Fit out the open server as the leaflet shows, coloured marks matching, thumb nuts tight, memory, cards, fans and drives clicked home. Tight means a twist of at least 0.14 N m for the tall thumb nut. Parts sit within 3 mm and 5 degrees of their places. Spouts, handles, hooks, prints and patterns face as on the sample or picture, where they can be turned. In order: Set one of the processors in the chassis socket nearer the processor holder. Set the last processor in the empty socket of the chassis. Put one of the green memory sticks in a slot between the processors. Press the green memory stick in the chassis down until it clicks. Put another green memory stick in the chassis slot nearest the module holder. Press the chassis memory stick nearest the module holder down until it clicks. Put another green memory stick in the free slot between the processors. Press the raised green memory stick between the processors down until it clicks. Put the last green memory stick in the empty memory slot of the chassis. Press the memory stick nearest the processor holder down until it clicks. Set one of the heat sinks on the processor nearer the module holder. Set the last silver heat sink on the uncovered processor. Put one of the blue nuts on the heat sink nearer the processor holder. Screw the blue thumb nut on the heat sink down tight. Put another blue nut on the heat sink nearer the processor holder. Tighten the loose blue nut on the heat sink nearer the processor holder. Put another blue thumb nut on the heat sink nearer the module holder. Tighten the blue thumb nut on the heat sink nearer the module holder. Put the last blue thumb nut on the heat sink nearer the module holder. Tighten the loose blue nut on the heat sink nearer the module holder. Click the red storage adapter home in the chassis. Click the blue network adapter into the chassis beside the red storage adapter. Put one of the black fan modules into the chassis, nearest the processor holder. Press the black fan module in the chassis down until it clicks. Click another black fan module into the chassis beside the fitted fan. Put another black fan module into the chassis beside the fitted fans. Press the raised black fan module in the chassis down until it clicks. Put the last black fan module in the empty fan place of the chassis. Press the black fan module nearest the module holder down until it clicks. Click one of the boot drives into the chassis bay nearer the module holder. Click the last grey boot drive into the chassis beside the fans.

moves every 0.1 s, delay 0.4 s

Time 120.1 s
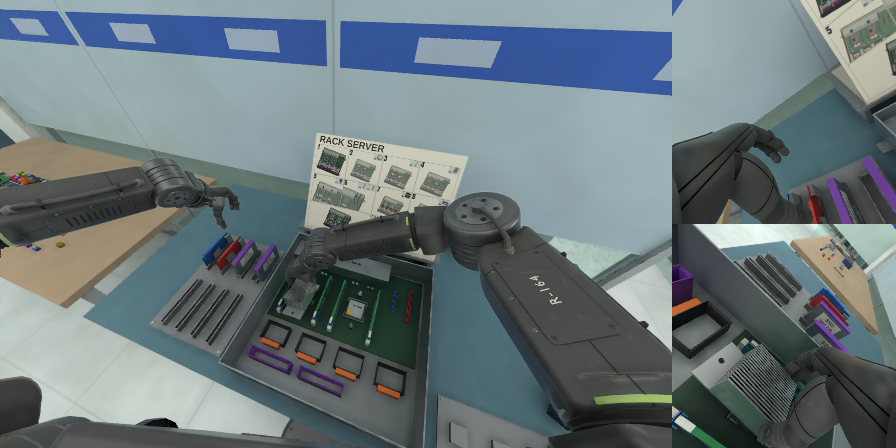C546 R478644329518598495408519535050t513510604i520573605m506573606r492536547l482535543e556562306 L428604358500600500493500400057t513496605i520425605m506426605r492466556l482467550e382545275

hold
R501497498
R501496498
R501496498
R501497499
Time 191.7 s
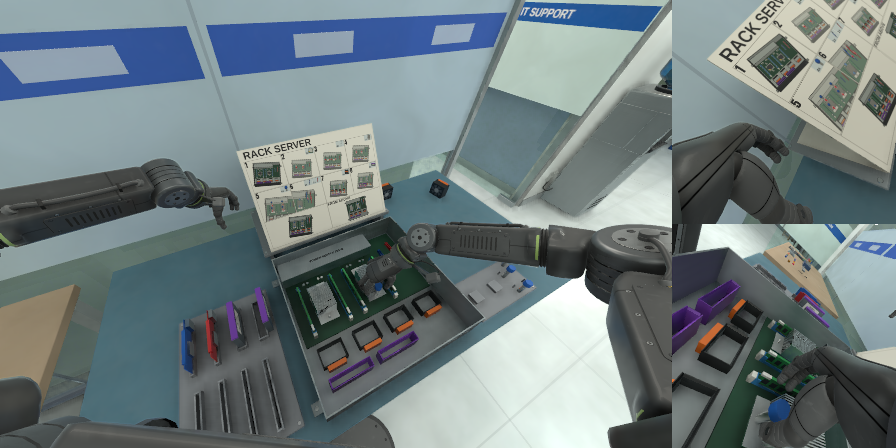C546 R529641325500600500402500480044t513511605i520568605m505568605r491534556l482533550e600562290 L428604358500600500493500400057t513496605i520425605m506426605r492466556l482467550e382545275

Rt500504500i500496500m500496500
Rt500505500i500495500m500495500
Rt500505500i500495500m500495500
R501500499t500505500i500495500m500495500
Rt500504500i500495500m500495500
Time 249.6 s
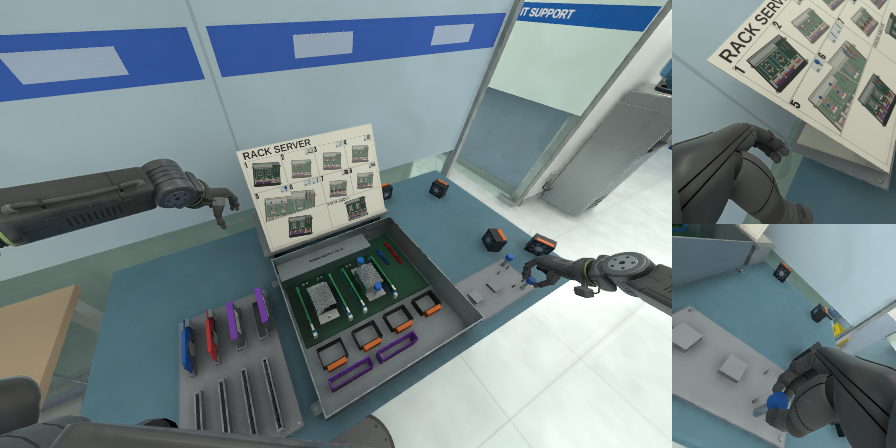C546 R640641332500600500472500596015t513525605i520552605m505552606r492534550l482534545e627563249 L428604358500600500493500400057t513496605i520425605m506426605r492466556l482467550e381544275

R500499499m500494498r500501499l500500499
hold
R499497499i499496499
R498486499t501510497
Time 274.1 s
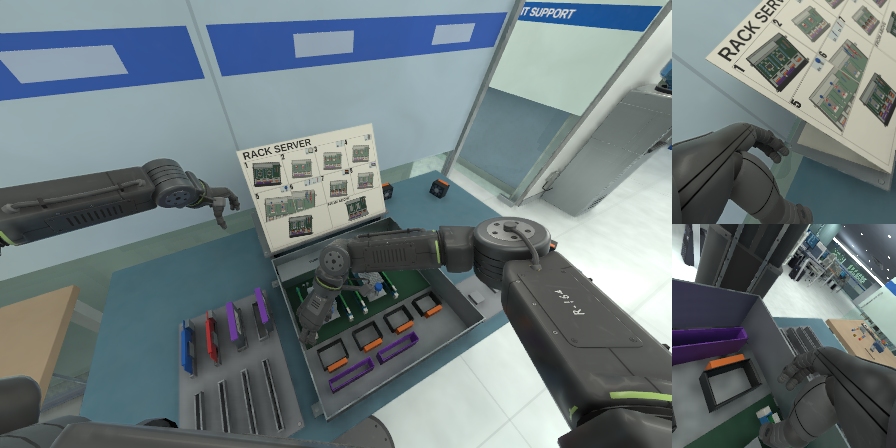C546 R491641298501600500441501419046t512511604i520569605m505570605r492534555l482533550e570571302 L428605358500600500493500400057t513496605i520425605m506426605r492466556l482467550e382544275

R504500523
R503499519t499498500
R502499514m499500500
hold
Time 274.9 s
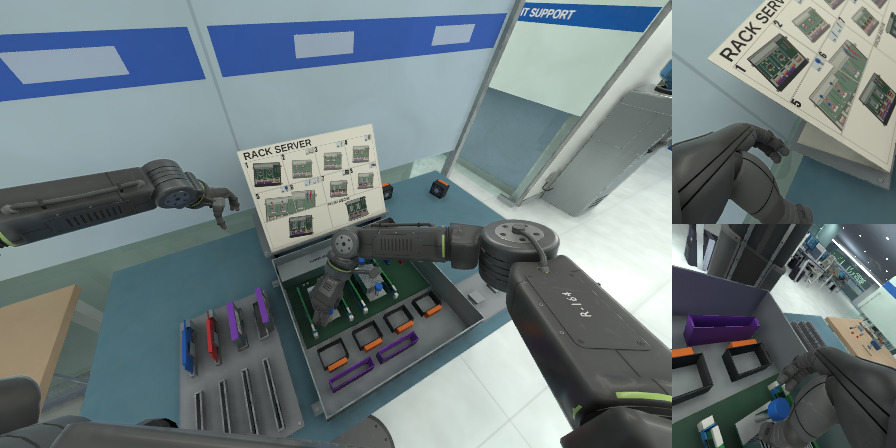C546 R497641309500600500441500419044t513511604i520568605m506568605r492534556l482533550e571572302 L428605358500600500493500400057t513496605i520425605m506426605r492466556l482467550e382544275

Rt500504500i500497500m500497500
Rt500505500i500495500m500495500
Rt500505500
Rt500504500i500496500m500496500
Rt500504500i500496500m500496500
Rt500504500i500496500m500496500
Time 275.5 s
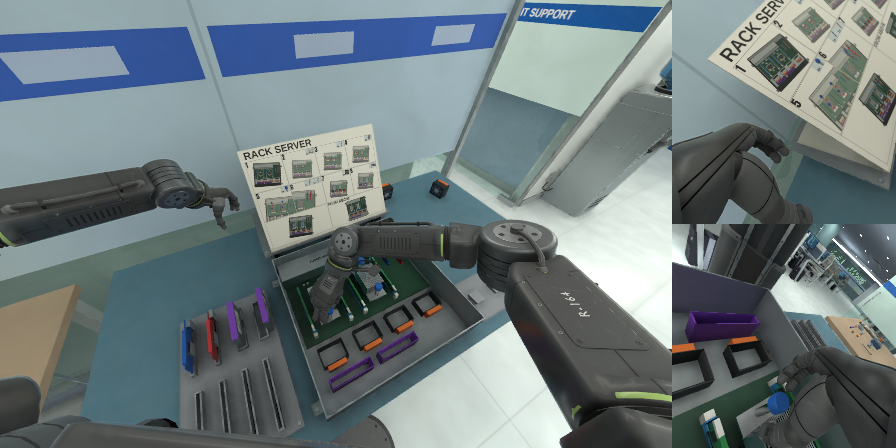C546 R497641310500600500441500419043t512511604i520567605m505567605r492534556l482533550e571572302 L428605358500600500493500400057t513496605i520425605m506426605r492466556l482467550e382544275

Rt500504500i500496500m500496500
Rt500504500i500496500m500496500
Rt500504500i500496500m500496500
Rt500504500i500496500m500496500
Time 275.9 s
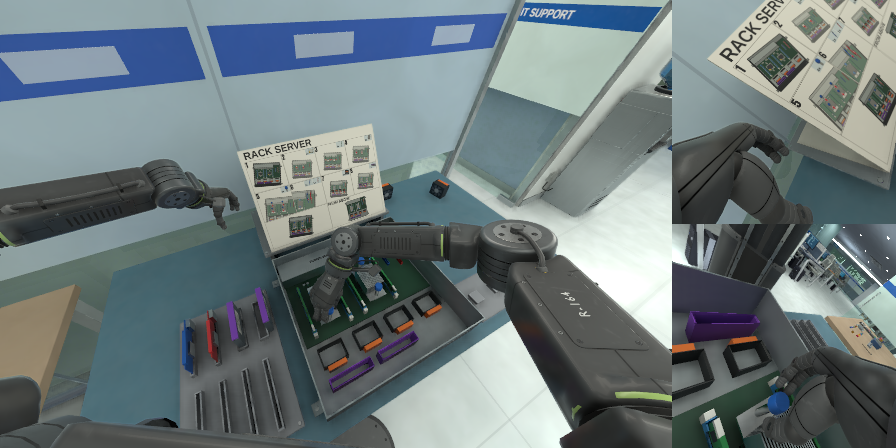C546 R497641310500600500441500419032t513517604i520561605m505561605r492534556l482533550e571572302 L428605358500600500493500400057t513496605i520425605m506426605r492466556l482467550e382544275

Rt500504500i500496500m500496500
Rt500504500i500496500m500496500
Rt500502500i500496500m501500500
Ri499500500m500499500
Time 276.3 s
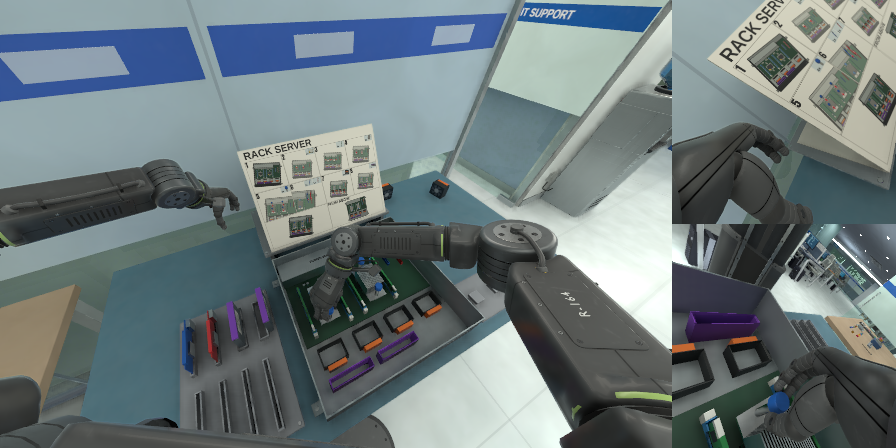C546 R497641310500600500441500419022t513522604i520556605m505556605r492534556l482533550e571572302 L428605358500600500493500400057t513496605i520425605m506426605r492466556l482467550e382544275

Rt501517494i499493497m500492496r500500498l500500499
Rt503530487i498487495m499485493l501500498
Rt503527488m499487494r500500497
Rm500487494l501501498
Rm500487494r500500498l501500498
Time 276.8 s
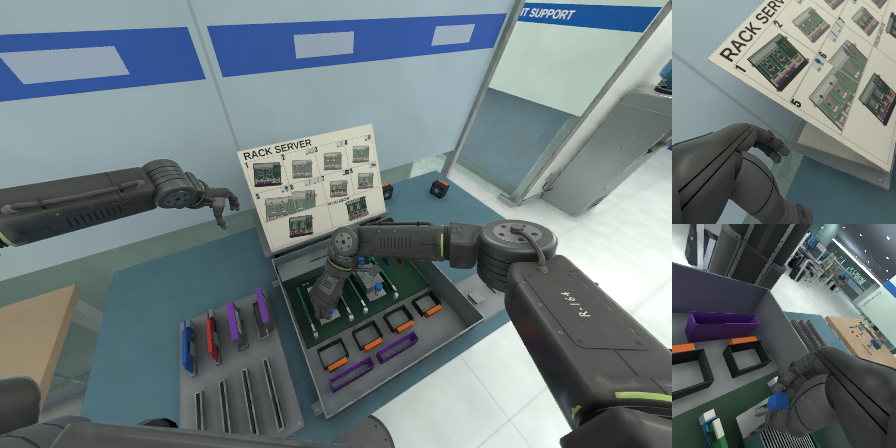C546 R497641310500600500441500419017t513524605i520553605m505554605r492534556l482533550e571572302 L428605358500600500493500400057t513496605i520425605m506426605r492466556l482467550e382544275

Rr500500498l500500498
Rr500500498l500500498
Rt503527488i497487495m500486494r500500498l500500498
Rt503529486i497486494m500485493r500500498
Rr500500498l500501498
Rr500501498
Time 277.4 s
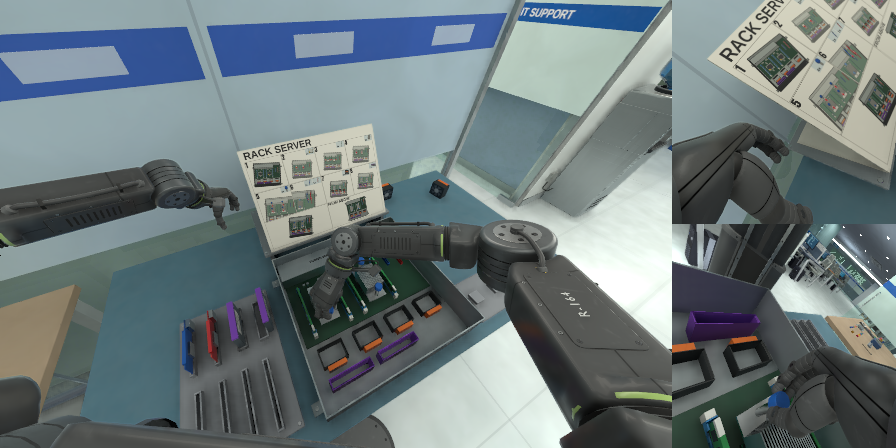C546 R497641310500600500441500419012t513527604i520551605m504552605r492534551l483533546e571572302 L428605358500600500493500400057t513496605i520425605m506426605r492466556l482467550e382544275

Rr500499499
Rr500497504
hold
Rr500497504
Rr500497504
hold
Rr500498503
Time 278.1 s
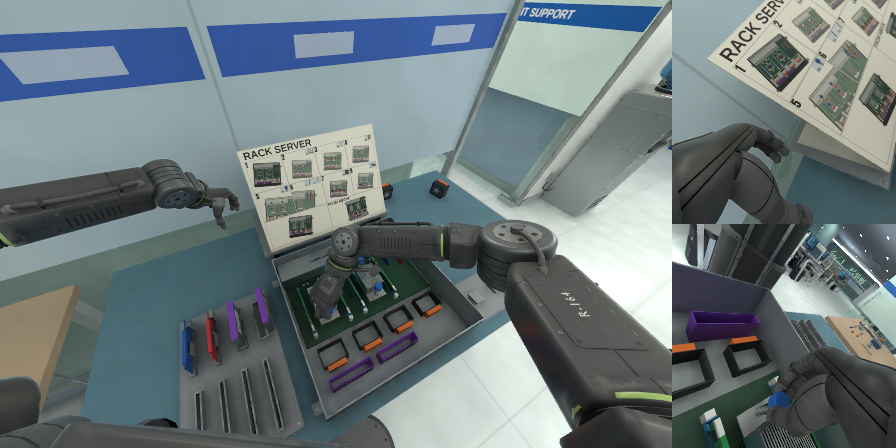C546 R497641310500600500441500419012t513527604i520551605m505552605r492533549l482534543e571572302 L428605358500600500493500400057t513496605i520425605m506426605r492466556l482467550e382544275

hold
hold
hold
R501499499500515500500e511496498
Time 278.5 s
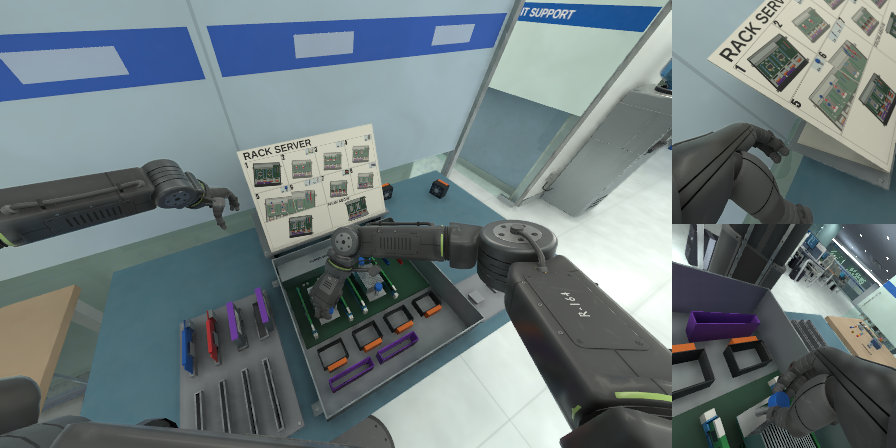C546 R497641310500600500441500419012t513527604i520551605m505552605r492528555l482534543e571572302 L428605358500600500493500400057t513496605i520425605m506426605r492466556l482467550e382544275

R501499499500531500500
R501499499500543500500
R501499499501546501500e528487494
R500500500501547501500
R500500501501547501500
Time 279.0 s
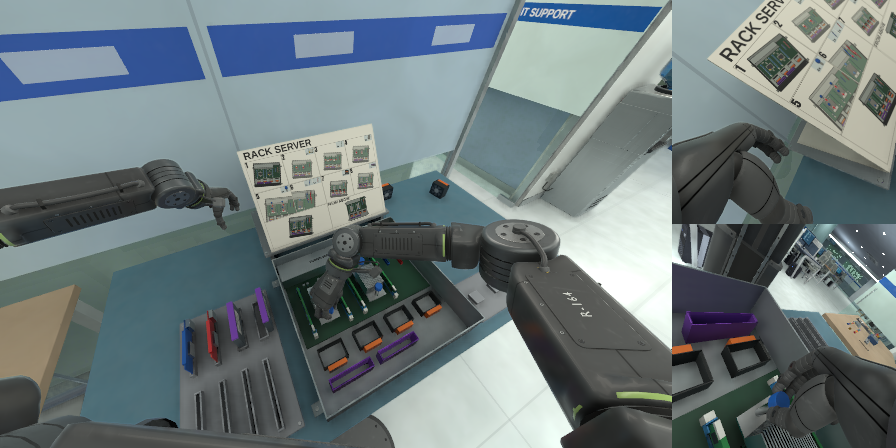C546 R497641310500600500435500424012t513527604i520551605m505552605r492528556l482534543e572572302 L428605358500600500493500400057t513496605i520425605m506426605r492466556l482467550e382544275

R500499501500547500500e508474501
R500499500500545501500
R500499500500545501500
R500499501500546501500
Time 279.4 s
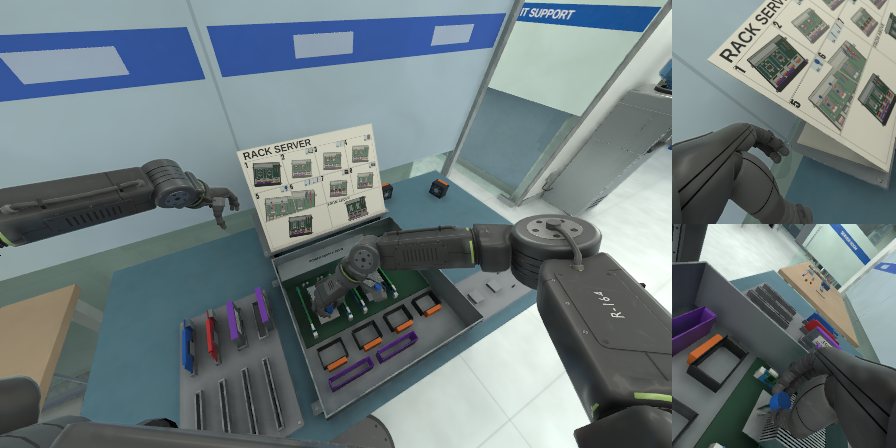C546 R497641310501600501405501469012t507528603i520550604m506554605r492528556l482534543e581567300 L428604358500600501493501400057t513496605i520425605m506426605r492466556l482467550e382544275

R501499502501548501500
R502498503501549501500
R502498504502550500500
R503498504501548500500e486536490
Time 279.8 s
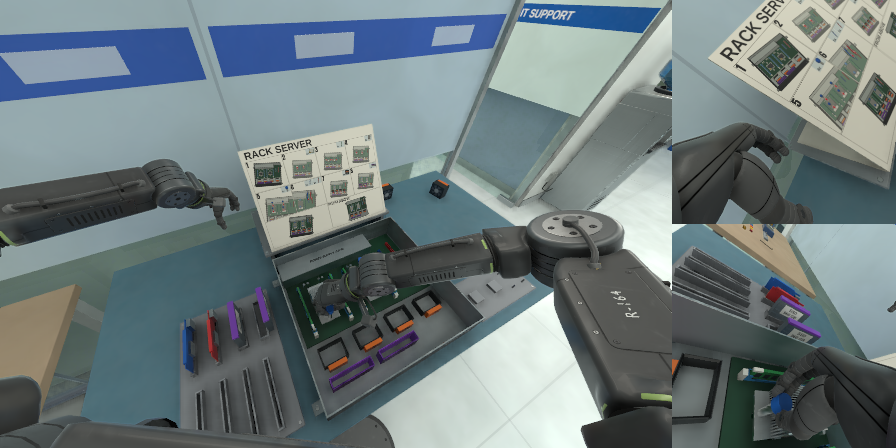C546 R497641309501600499402501521010t502529603i520547603m506554605r492528556l482534543e586564299 L428605359500600500493500400057t513496605i520425605m506426605r492466556l482467550e382544275

R503497503501535500500
R504497503501520500500t518525489
Rt518523490i498493497
Ri498494497
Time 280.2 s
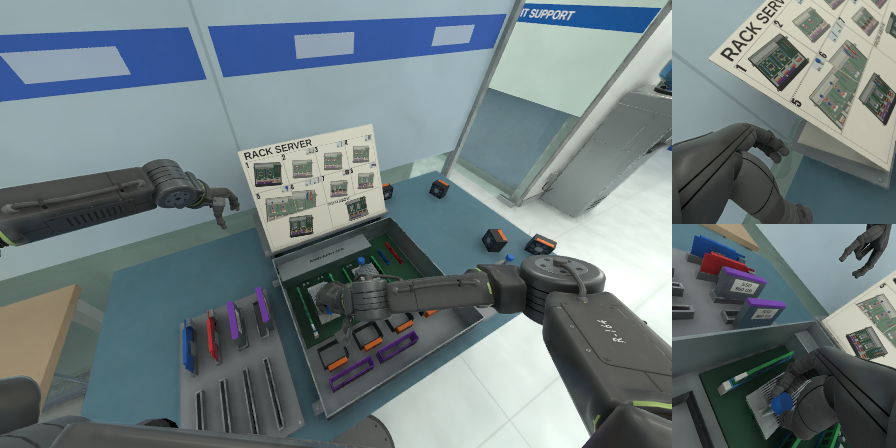C546 R496641309500600499428500570007t499531601i520546603m506555605r492528556l482534543e589581292 L428605359500600501493501400057t513496605i520425605m506426605r492466556l482467550e382544276

hold
Rt514519493i498495497m498485493
Rt506508498i499498499m499494498
Rt500499500i500501500m501500500
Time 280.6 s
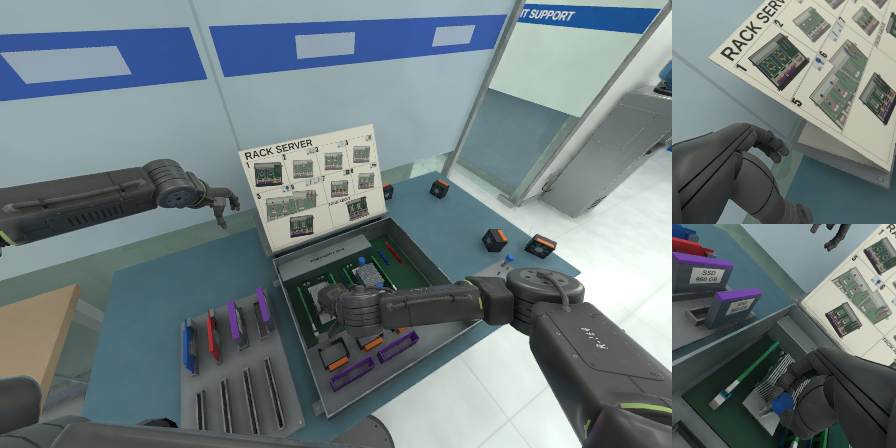C546 R496641309499600500446499584006t500531601i520545603m506555606r492528556l482534543e586588291 L428605359500600500493501400057t513496605i520425605m506426605r492466556l482467550e383544276

Rt500499500m501501500
Rt500498500i500502500m500501500
Rt501498500i500503500m500501499
Rt502494500i500507500m500504499r500501500l500500501
Rt507490502i500511500m499506499r500503500l500499503
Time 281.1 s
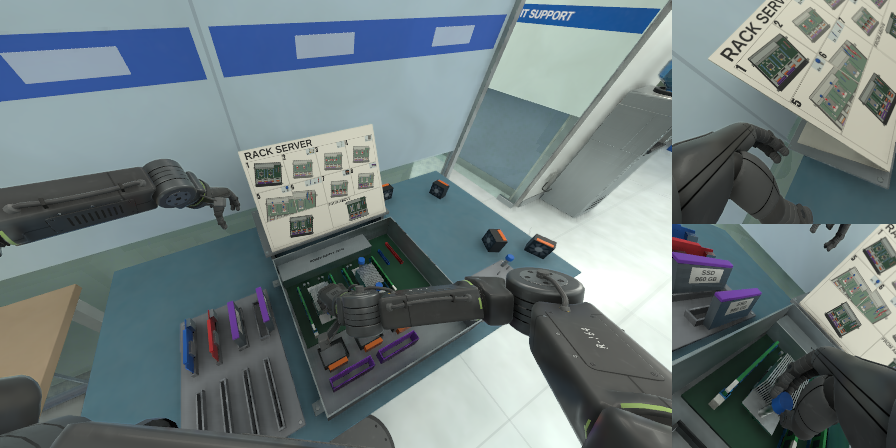C546 R496641309499600500446499584008t499530601i521545603m506557606r492528556l482534543e586588291 L428605359500600501493501400057t513496605i520425605m506426605r492466556l482467550e383544276

Rt509491503i498511501m499503500r500504499l500499504
Rt509495502m499500500r500503498l500499504
R500500498t506498501i499502501r500503499
Rm500498500r500501500l500500502
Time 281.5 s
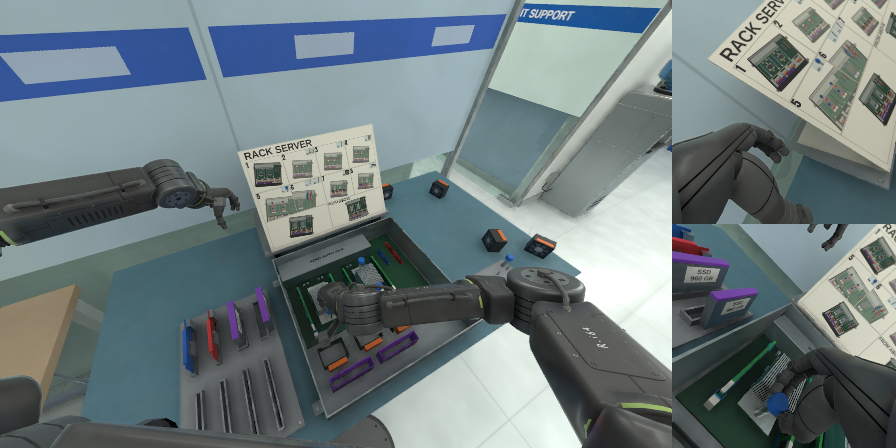C546 R497641310499600501447499585016t500527601i522551604m507559606r492528556l482534543e585587290 L428605359500600500493500400057t513496605i520425605m506426605r492466556l482467550e383544276

Rt502499500i500499500m500499500r500501500
Rr499501500l500500501
Rl500500501
hold
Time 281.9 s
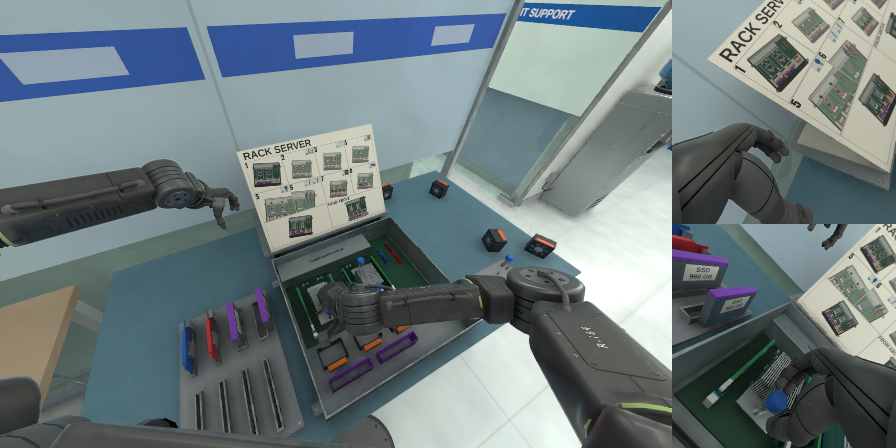C546 R497641310500600500447499585031t510519604i520562605m506562605r492532555l482533548e585587290 L428605358500600500493501400057t513496605i520425605m506426605r492466556l482467550e382544275

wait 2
R503486500
R508474501500501500500
R526468507500503500500
R545473512500505500500e539474489
R560481517500507500500e550473479
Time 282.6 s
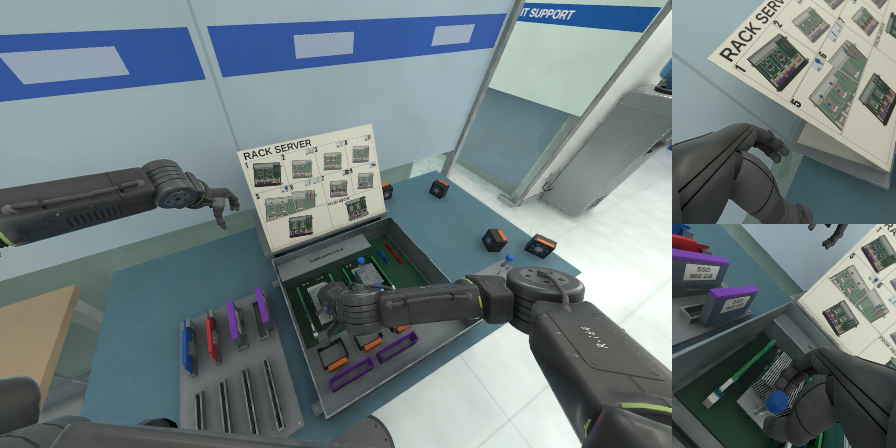C546 R497641310500600500447500585031t512518604i520561605m506561605r491533555l482533550e585587290 L428605358500600500493500400057t513496605i520425605m506426605r492466556l482467550e382544275

R567488519500508500500e552474471
R568494520500509500500
R568497520500509500500
R568499520500509500500
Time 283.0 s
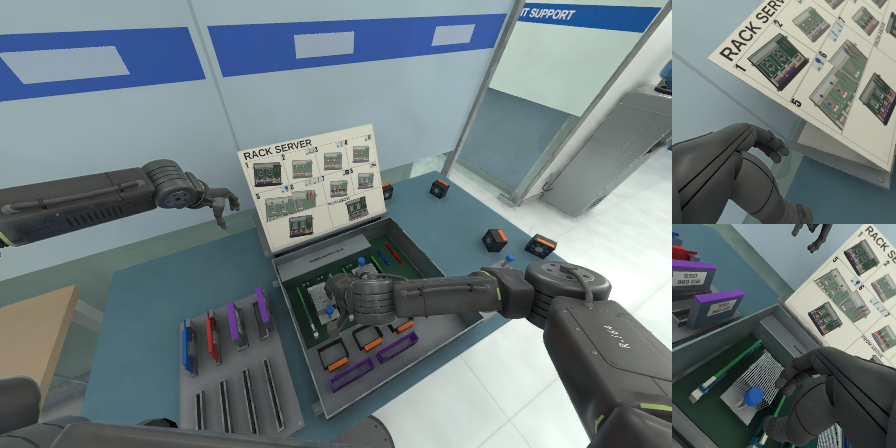C546 R504632312500600500449500586031t512518604i520561605m506561605r491533555l482533550e592582289 L428605358500600500493500400057t513496605i520425605m506426605r492466556l482467550e382544275

R569499520500509499500
R569499520500509499500e529480464
R568499520500508500500e524482466
R568500520500508500500e519483470
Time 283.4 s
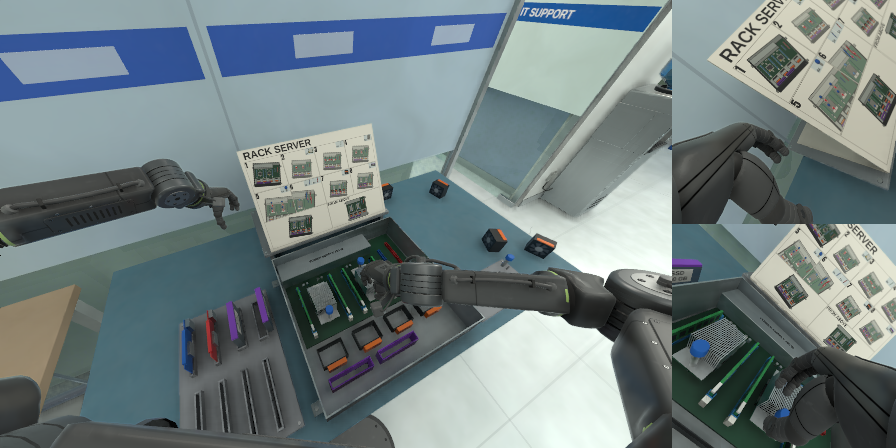C546 R526629319499600500458500591031t512518604i520561605m506561605r491533555l482533550e609574278 L428604358500600500493500400057t513496605i520425605m506426605r492466556l482467550e382544275

R568500520500509500500e516486472
R568500520500509499500e512488477
R568499520500509499500e510488480
R568499520500509500500
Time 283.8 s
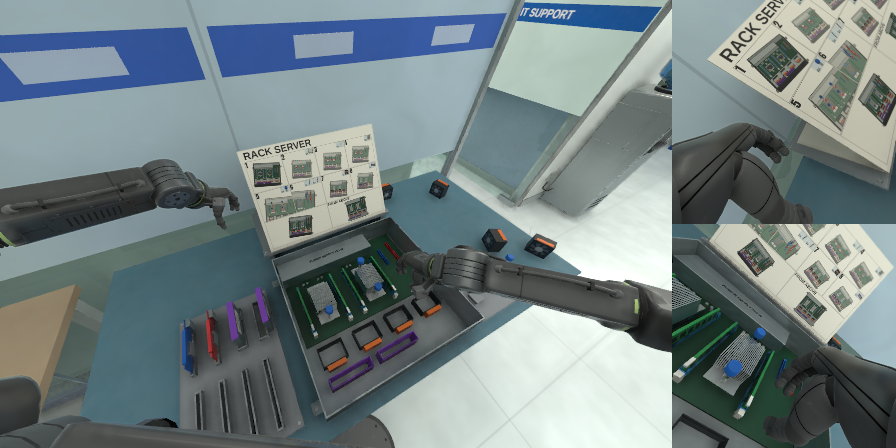C546 R549629327500600500468500595031t512518604i520561605m506561605r491533555l482533550e620567265 L428605358500600500493500400057t513496605i520425605m506426605r492466556l482467550e382544275

R568499520501509500500
R568499520501509500500
R568499520501509499500
R568499520500509499500
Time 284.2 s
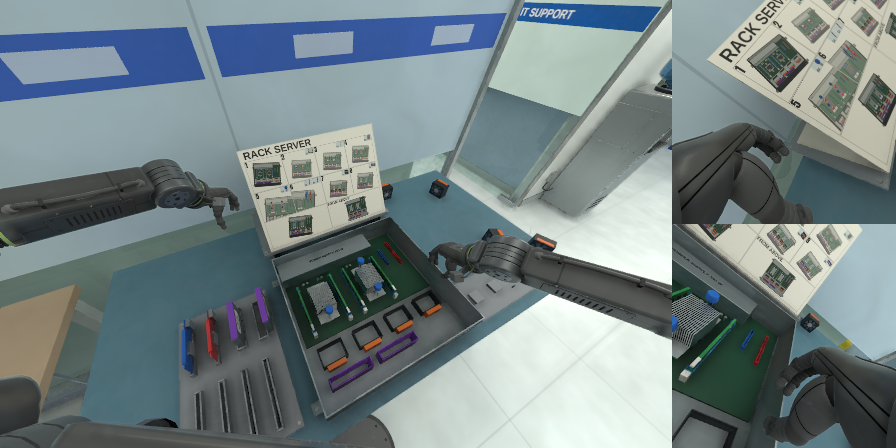C546 R573629334500600500477500597031t512518604i520561605m506561605r491533555l482533550e625562256 L428604358500600500493500400057t513496605i520425605m506426605r492466556l482467550e382544275

R568500520500509499500
R567501521500508499500
R567504520500508500500
R564507520501508500500
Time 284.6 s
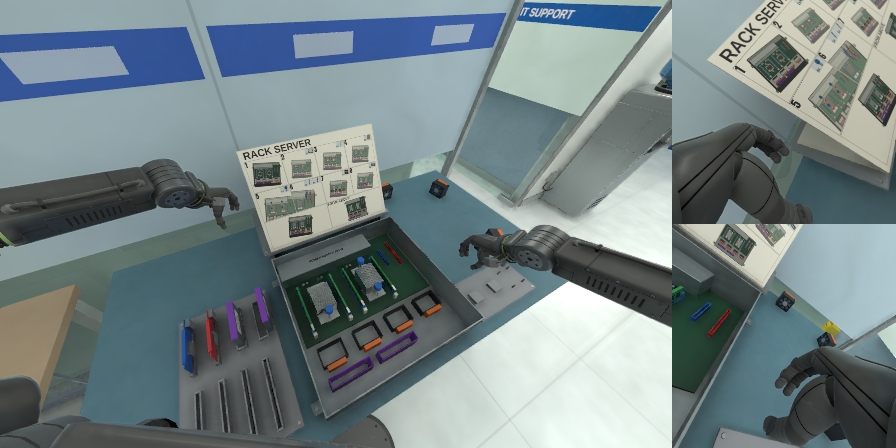C546 R596629341499600500488500599031t512518604i520561605m506561605r491533555l482533550e626560253 L428604358500600500493500400057t513496605i520425605m506426605r492466556l482467550e382544275

R561512518501508499500
R547517514501507499500e487513527
R533520509500505499500
R517515504
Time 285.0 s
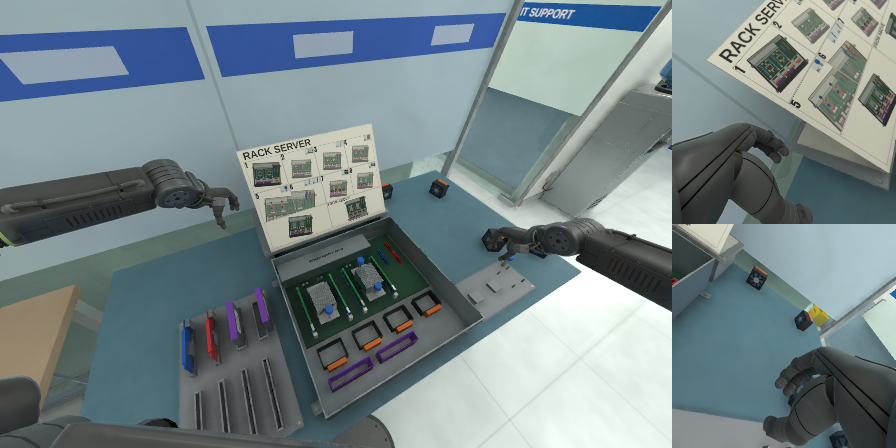C546 R620630349499600499498500600031t512518604i520561605m506561605r491533555l482533550e625561255 L428604358500600500493501400057t513496605i520425605m506426605r492466556l482467550e382544275

hold
hold
R499500499
hold
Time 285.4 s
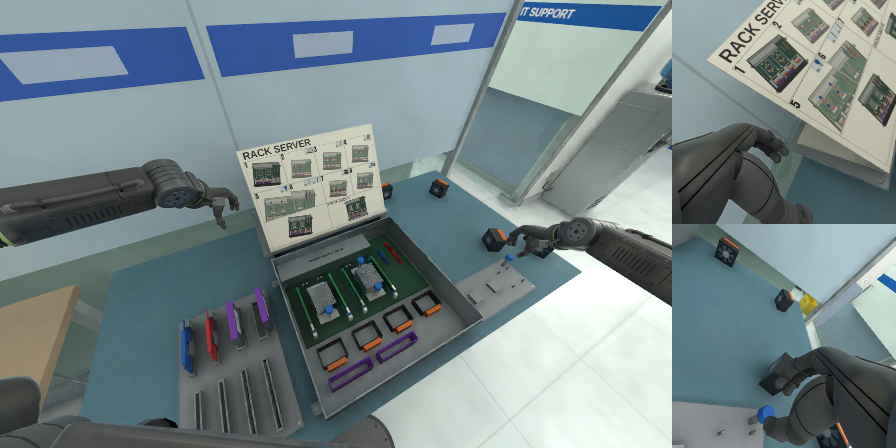C546 R637635354499600500506500600031t512518604i520561605m506561605r491533555l482533550e621565263 L428604358500600500493500400057t513496605i520425605m506426605r492466556l482467550e381544275

hold
hold
hold
R498499499
hold
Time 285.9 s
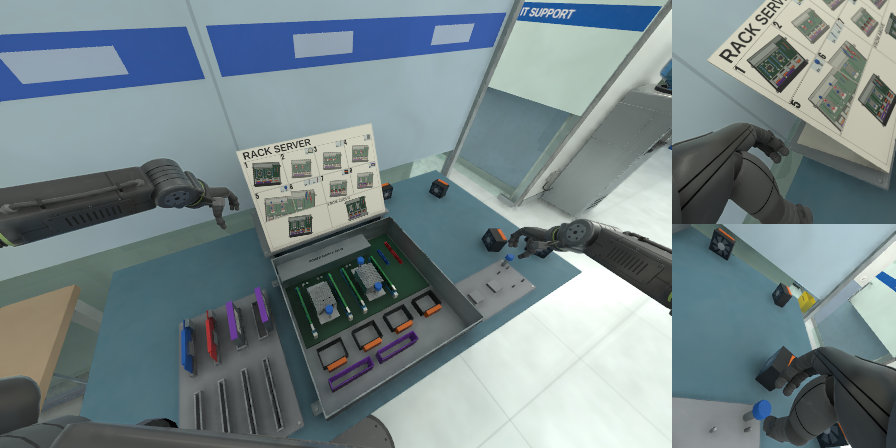C546 R639637355500600500507500600031t512518604i520561605m506561605r491533555l482533550e620567265 L428604358500600500493501400057t513496605i520425605m506426605r492466556l482467550e381544275

R498499499
hold
hold
R499499499
hold
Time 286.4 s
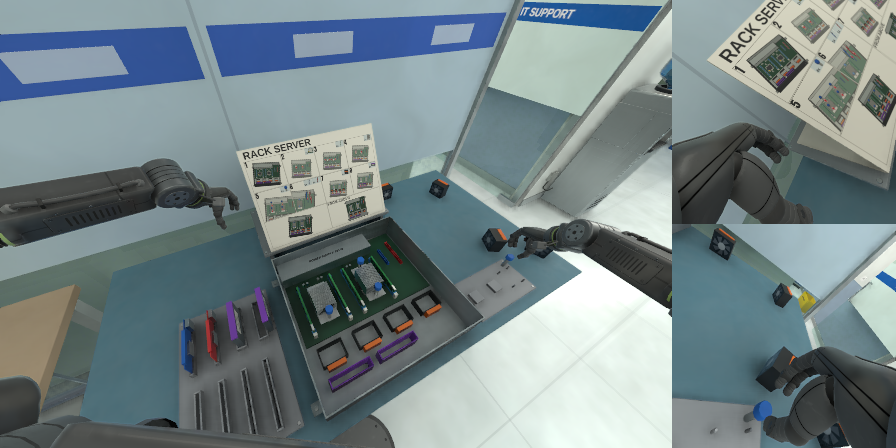C546 R639637355500600500507500600031t512518604i520561605m506561605r491533555l482533550e620567265 L428604358500600500493500400057t513496605i520425605m506426605r492466556l482467550e381544275

R500504499
R501513499
R502521499
R501523499
R500518499
R499510499
hold
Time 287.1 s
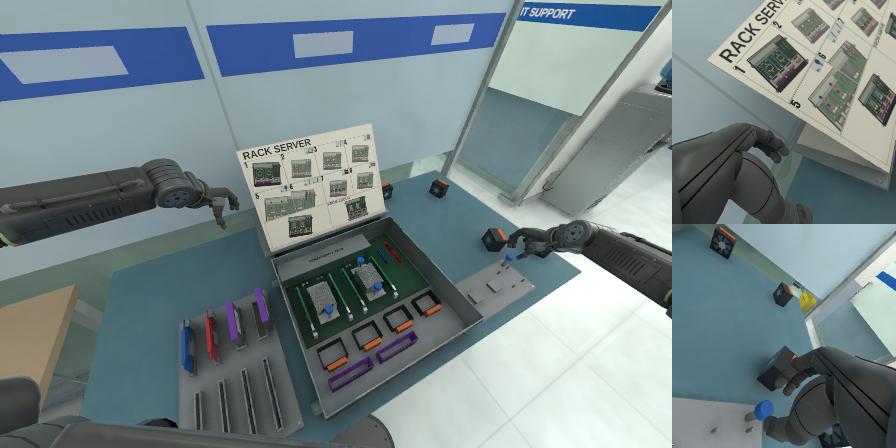C546 R639638355500600500507500600031t512518604i520561605m506561605r491533555l482533550e620568265 L428604358500600500493500400057t513496605i520425605m506426605r492466556l482467550e382544275

hold
hold
R499499499500500499500t501502500i500498500m500497500
Rt501504500i500496500m500495500
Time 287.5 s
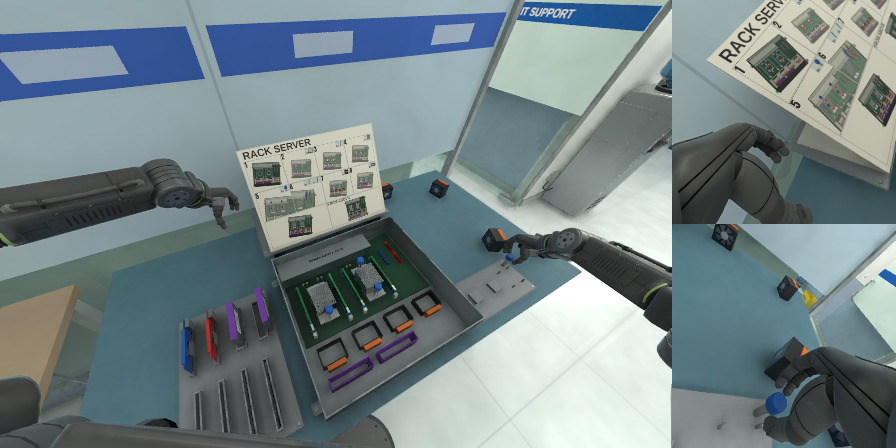C546 R639645355500600500507500600031t512518604i520561605m506561605r491533555l482533550e617572267 L428604358500600500493500400057t513496605i520425605m506426605r492466556l482467550e381544275

Ri500496500m500495500
Rt500503500i500496500m500495500
Rt500503500i500496500m500495500
Rt500503500i500496500m500494500
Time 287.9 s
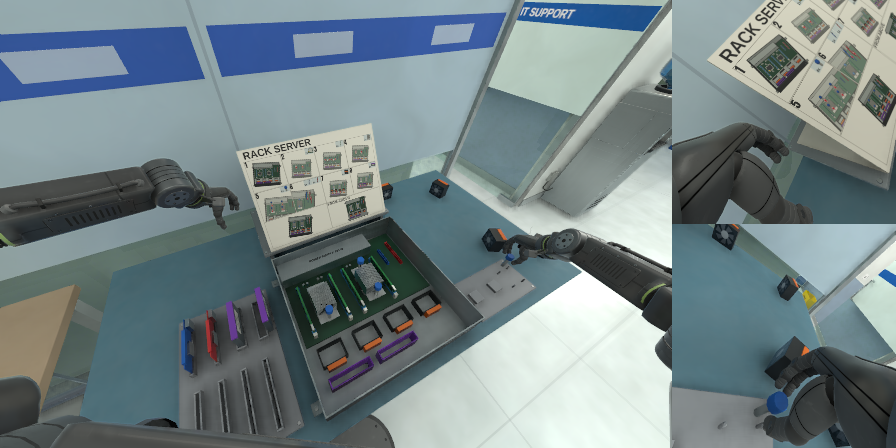C546 R639645355500600500507500600028t512519604i520560605m506559605r491533555l482533550e617572267 L428604358500600500493500400057t513496605i520425605m506426605r492466556l482467550e381544275

R500499499t500503500i500496500m500494499
Rt500499500i500496500m500499499
Ri500495500
Ri500495500
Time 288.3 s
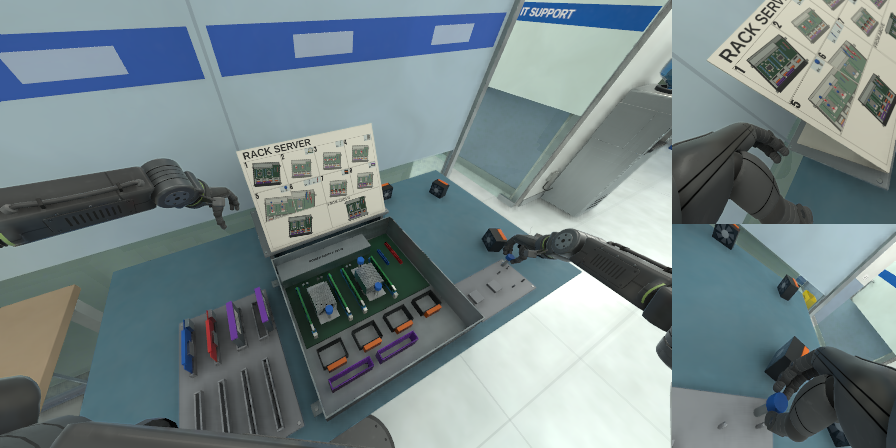C546 R639645355500600500507500600019t513522604i520554605m506553606r491533555l482533550e617572267 L428604358500600500493500400057t513496605i520425605m506426605r492466556l482467550e381544275

Rt500504500i499500500m500498500
Rt501509498i499499499m499497499r500501498l500500499
Rr500500497l501500498
Ri499496499m500496499
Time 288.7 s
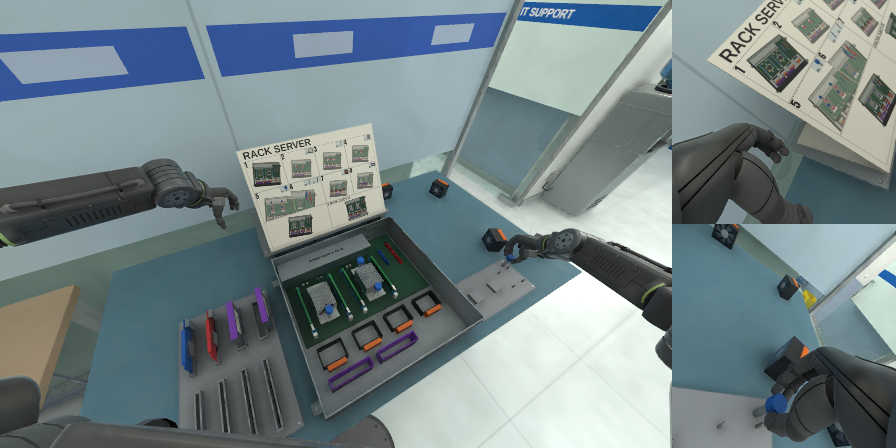C546 R640645355500600500507500600017t513521604i520550606m506551605r491533555l482533550e617572267 L428604358500600500493500400057t513496605i520425605m506426605r492466556l482467550e382544275

Rt500506499r500500498l501500498
Rr500500498l500500498
Rl500500498
hold
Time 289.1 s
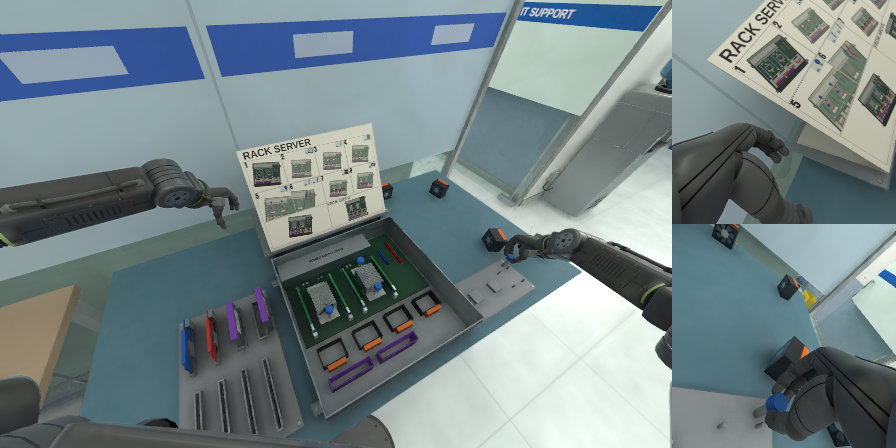C546 R640645355500600500507500600015t513523604i520551605m505551605r491534553l482533548e617572267 L428604358500600500493500400057t513496605i520425605m506426605r492466556l482467550e381544275

Rr500501499l500501499
hold
hold
R499495498
R499490498r500501499l500500499
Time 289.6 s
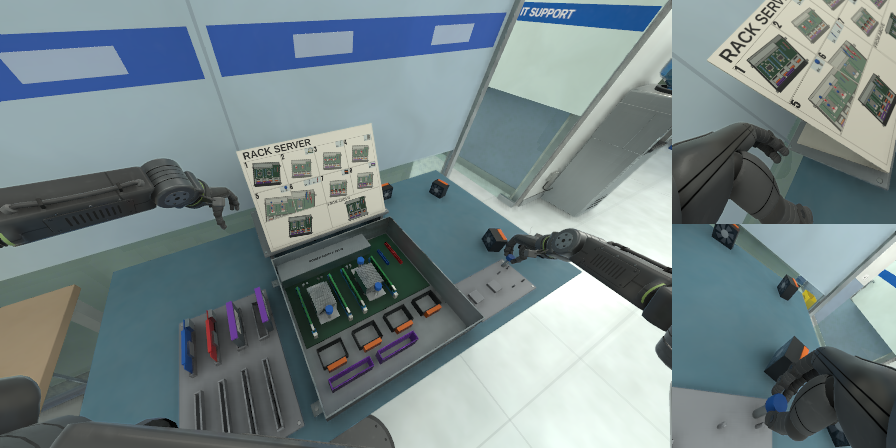C546 R640645355500600500507500600015t513523604i520550606m506550605r492534550l482534545e617572267 L428604358500600500493500400057t513496605i520425605m506426605r492466556l482467550e382544275

R500484498
R500480499
R499480499
R499483499
R500488499
hold
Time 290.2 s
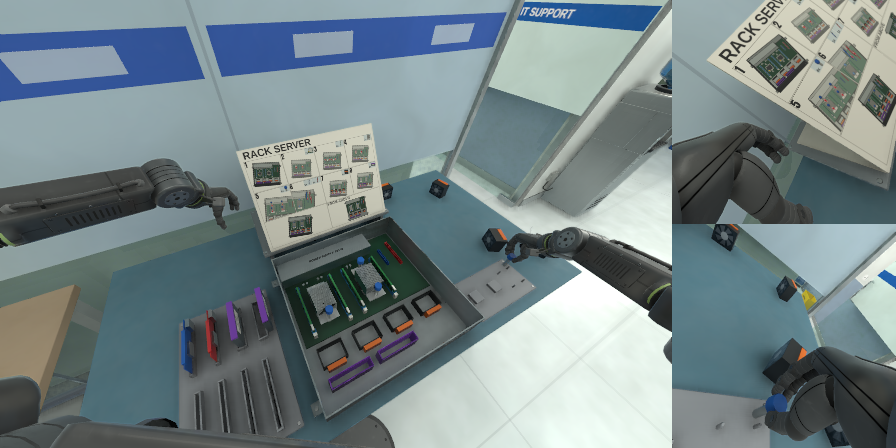C546 R640643355501600500507500600015t513523604i520550606m506550605r492535550l482534545e618570266 L428604358500600500493500400057t513496605i520425605m506426605r492466556l482467550e381544275

hold
hold
R494488497500497500500
R487476494500492500500
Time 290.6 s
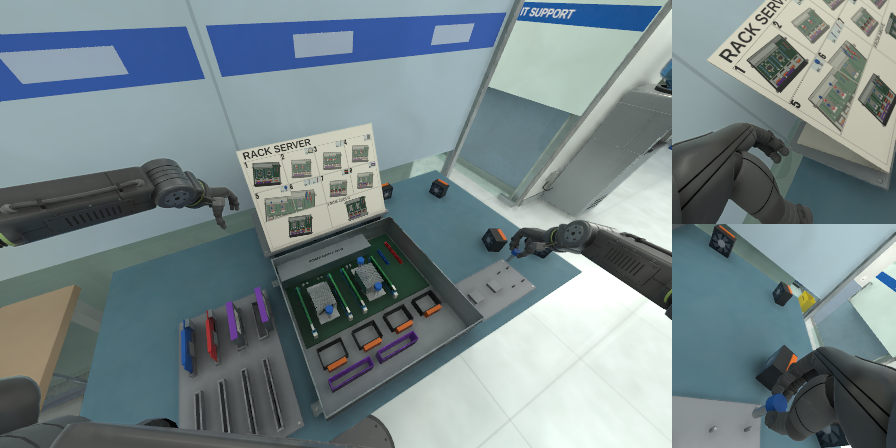C546 R640637355501600500507500600015t513523604i520550606m506550605r492535549l482534544e620567265 L428604358500600500493500400057t513496605i520425605m506426605r492466556l482467550e381544275

R472467489500482500500
R457466483500471500500
R445471480500464500500t500508498m499496498r500500499e509487480
R440477478500460500500t501509498i500496498m499495498l501501499e507490486
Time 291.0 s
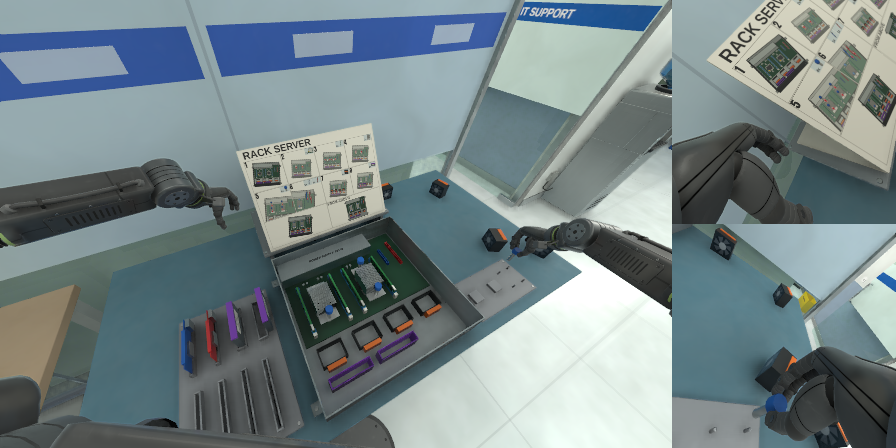C546 R639635355500600500505500600015t513523604i520550606m506550605r492535549l482534544e620567264 L428604358500600500493500400057t513496605i520425605m506426605r492466556l482467550e381544275

R438482478500458500500t501510498r500501498
R438485477500458500500l500501499
R441487478499460500500
R445488479499463501500
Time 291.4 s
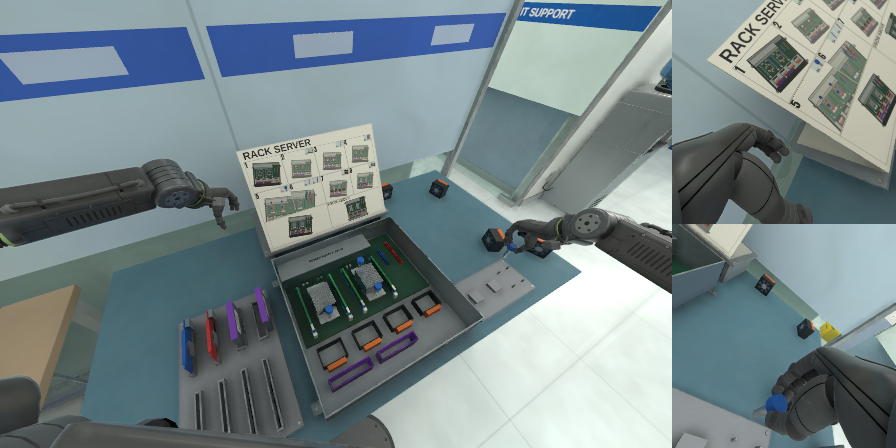C546 R625625350501600500473500596015t512523604i520550606m505550605r492535549l482534544e624562257 L428605358500600500493500400057t513496605i520425605m506426605r492466556l482467550e381545275

R454490483499469501500
R464492487499476501500
R479495492500485501500
R490498496
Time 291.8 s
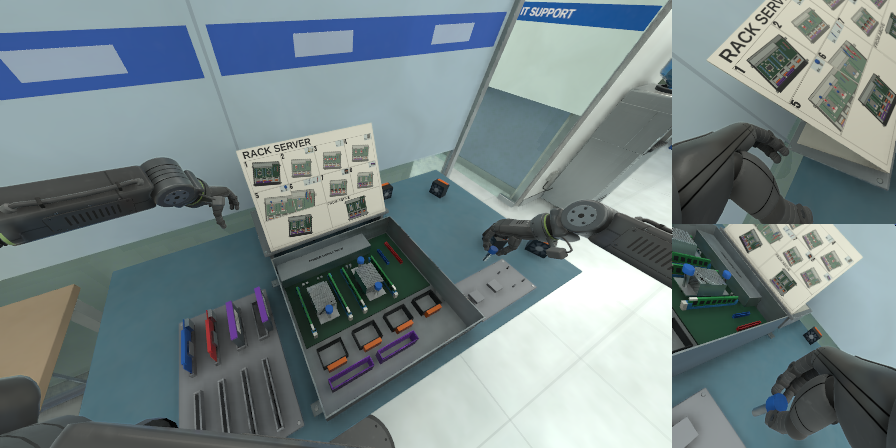C546 R604619342502600501432501573014t513523604i520550605m505550605r492536547l482535543e626560254 L428604358500600500493500400057t513496605i520425605m506426605r492466556l482467550e382544275

Rt500506498i499497499m500496498
Rr500500501
Rl501499501
Rt500507499 B500500501
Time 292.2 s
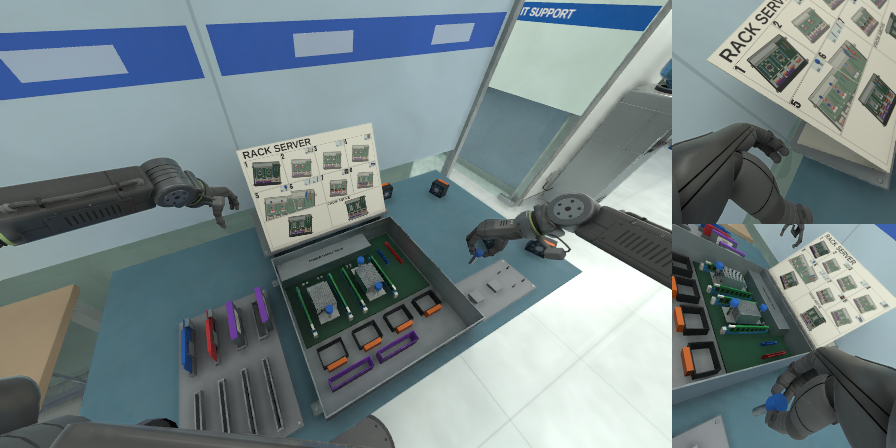C546 R593617338501600501415501553014t513523605i520550605m505550605r492536547l482535543e625560256 L428604358500600500493500400057t513496605i520425605m506426605r492466556l482467550e382544275

B500500507
B500500520
B500500535
B500501549
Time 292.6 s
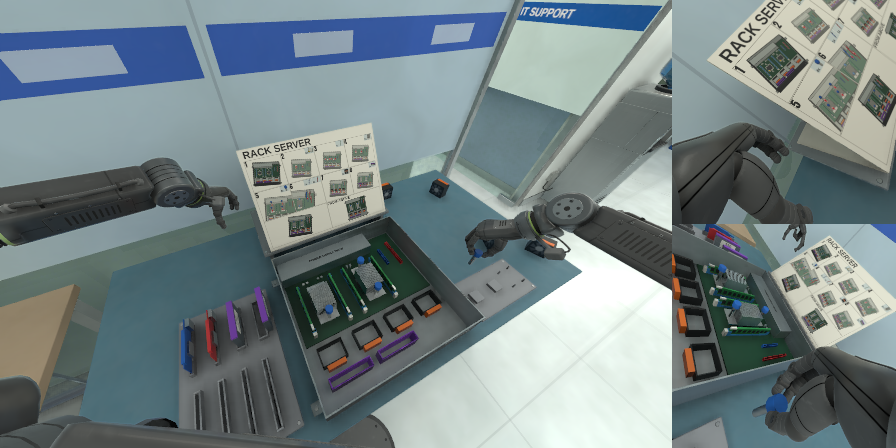C546 R593617338501600501414500552015t512523604i520550605m505550605r492536548l482535544e625560256 L428604358500600500493500400057t513496605i520425605m506426605r492466556l482467550e382544275

B500501560
B500501569
B500501574
B500501577
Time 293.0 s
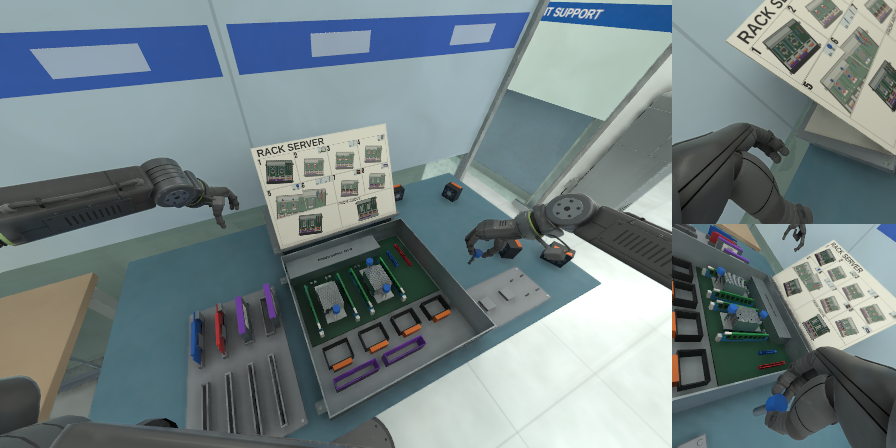C546 R593617338501600501414500552015t512523605i520550605m505550605r492536548l482534544e625560254 L427604358500600500493500400057t513496605i520425605m506426605r492466556l482467550e382544277

B500501576
B500501572
B500501564
B500501555
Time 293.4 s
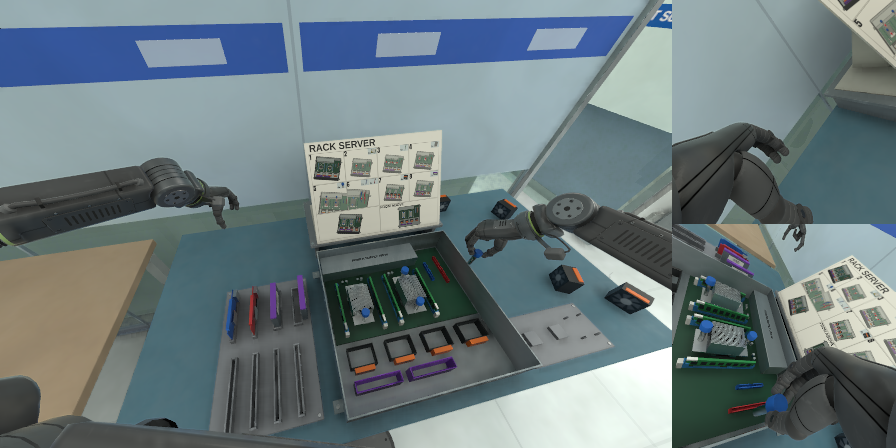C546 R593617338501600501414500552015t512523605i520550605m505550605r492536548l482534544e626560253 L428604358500600500493500400057t513496605i520425605m506426605r492466556l482467550e383544278

B500501543
B500500529
B500500513
hold
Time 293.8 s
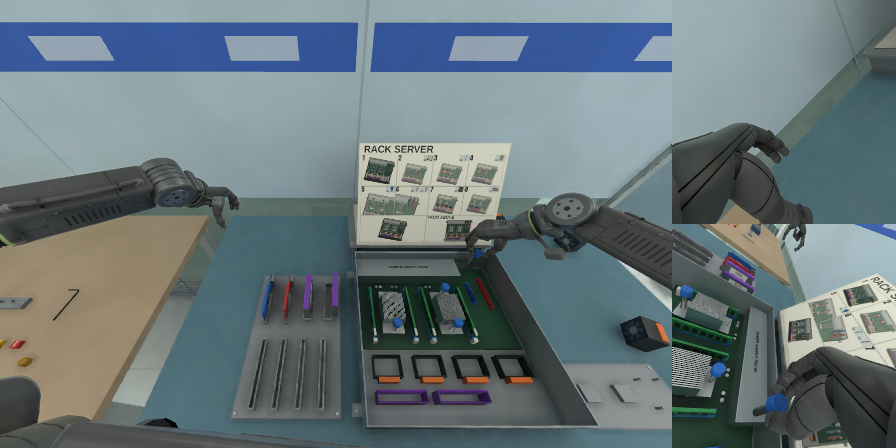C546 R593617338501600501414500552015t512523605i520550605m505550605r492536548l482534544e626560254 L428604358500600500493500400057t513496605i520425605m506426605r492466556l482467550e383544277

hold
hold
hold
R489499495500493500500
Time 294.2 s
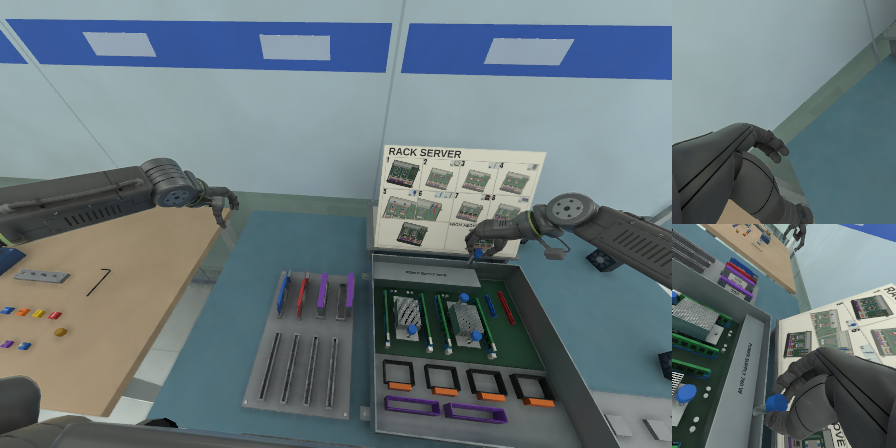C546 R593617338501600501414500552015t512523605i520550605m505550605r492536548l482534544e625560256 L428604358500600501493501400057t513496605i520425605m506426605r492466556l482467550e382544275

R478500491500485500500
R462501485500474500500
R452501481500467500500
R444501478500462499500
